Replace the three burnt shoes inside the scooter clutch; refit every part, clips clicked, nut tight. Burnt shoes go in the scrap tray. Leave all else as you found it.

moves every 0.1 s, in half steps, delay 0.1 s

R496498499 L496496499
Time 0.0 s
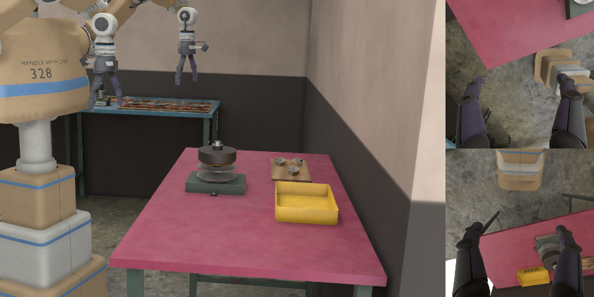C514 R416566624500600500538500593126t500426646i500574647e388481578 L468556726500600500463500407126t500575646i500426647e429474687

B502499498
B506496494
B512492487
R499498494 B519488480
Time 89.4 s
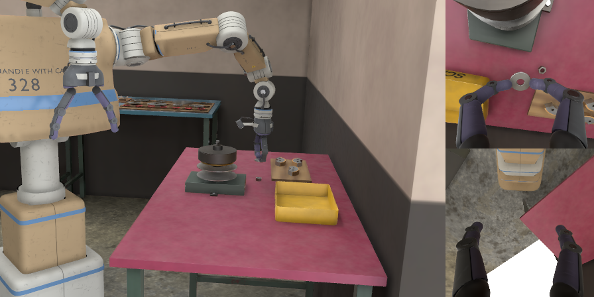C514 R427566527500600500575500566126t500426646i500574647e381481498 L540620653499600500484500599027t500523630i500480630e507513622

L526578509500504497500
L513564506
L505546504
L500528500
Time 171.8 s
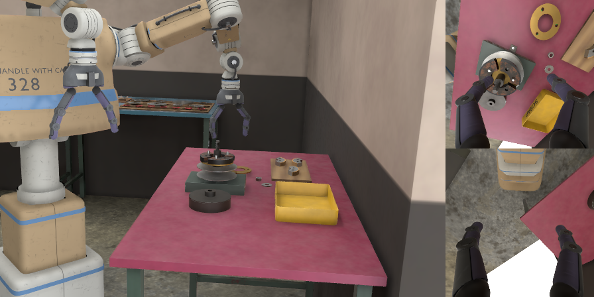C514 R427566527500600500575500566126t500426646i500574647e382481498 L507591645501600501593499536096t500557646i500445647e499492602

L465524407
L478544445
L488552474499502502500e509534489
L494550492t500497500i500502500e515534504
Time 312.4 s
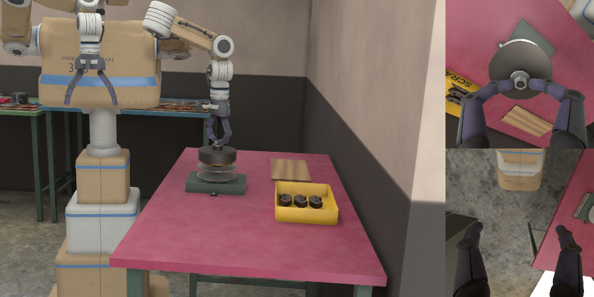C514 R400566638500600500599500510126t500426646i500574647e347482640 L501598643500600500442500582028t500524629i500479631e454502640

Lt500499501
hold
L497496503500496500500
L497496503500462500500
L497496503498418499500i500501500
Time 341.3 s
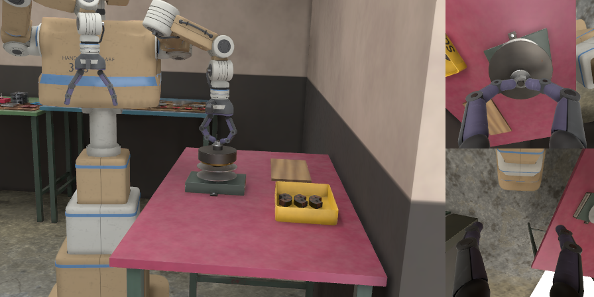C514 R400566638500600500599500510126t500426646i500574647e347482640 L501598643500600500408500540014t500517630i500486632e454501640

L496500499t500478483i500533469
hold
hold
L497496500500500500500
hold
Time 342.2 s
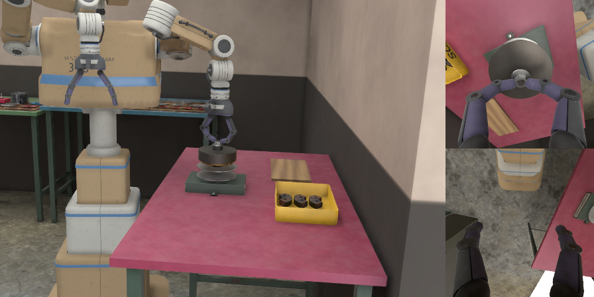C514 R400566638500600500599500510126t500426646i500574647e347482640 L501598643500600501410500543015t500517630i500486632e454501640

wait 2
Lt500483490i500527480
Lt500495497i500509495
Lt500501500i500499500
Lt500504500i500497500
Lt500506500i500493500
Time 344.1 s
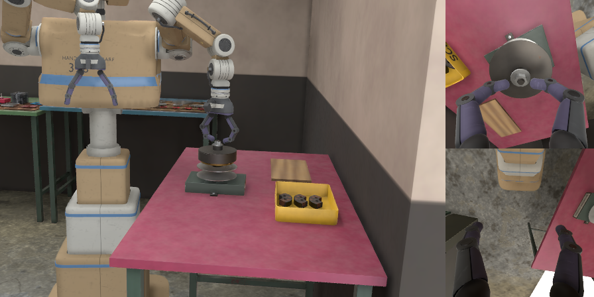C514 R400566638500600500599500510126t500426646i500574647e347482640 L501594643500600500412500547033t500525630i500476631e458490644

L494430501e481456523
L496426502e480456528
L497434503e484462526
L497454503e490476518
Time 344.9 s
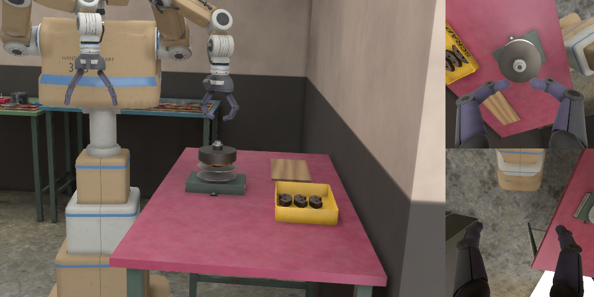C514 R400566637500600500599500510126t500426646i500574647e347482640 L501579643500600500412500547033t500525630i500476631e454480651

hold
hold
hold
L497498503
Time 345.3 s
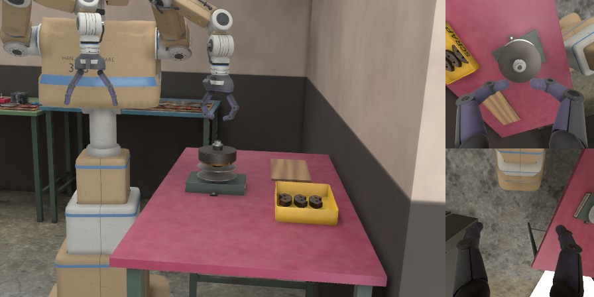C514 R400566638500600500599500510126t500426646i500574647e347482640 L501579643500600500412500547033t500525630i500476631e454480651

hold
hold
hold
hold
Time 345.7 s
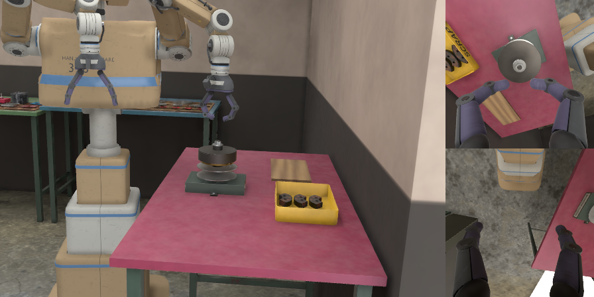C514 R400566638500600500599500510126t500426646i500574647e347482640 L501579643500600500412500547033t500525630i500476631e454480651

done
